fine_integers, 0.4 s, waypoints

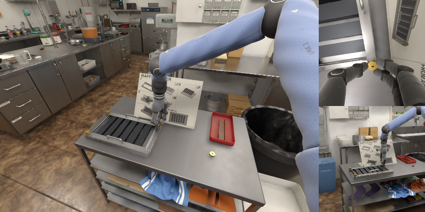R 764 -111 64, 0 1 -100, 76 -64 -1, 15, tips 0 -21 176, 15 18 177, -15 14 177. Head -9 35. Camera 143 -18 634, 80 -12 -58, -15 -99 0
76423,-11124,6383,-28412,-13216,3,1463,0,-2079,17586,1517,1839,17738,-1517,1429,17748,-1539,6173

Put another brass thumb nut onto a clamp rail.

76442,-11141,6207,-31336,-1466,43,24,0,-1246,17300,1517,904,17427,-1517,1292,17639,-1531,6174
